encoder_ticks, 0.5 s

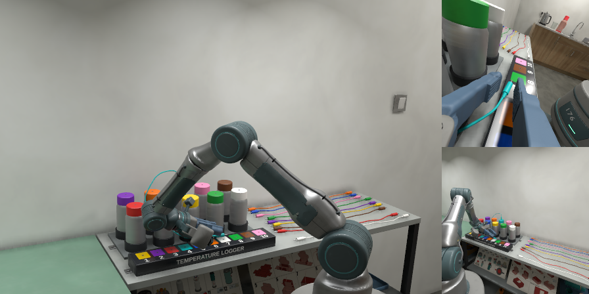R joints -23 47 94 -48 93 -33, 520 8 72, -22 -90 -37, -98 22 5, 27. Torso joints 18. Base. Camera -544 979 691, 72 -66 -22, -67 -74 3
1785,2582,3121,1499,3111,1669,27,18,0,0,2048

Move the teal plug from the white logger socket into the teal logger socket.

1794,2585,3146,1483,3079,1679,27,18,0,0,2048
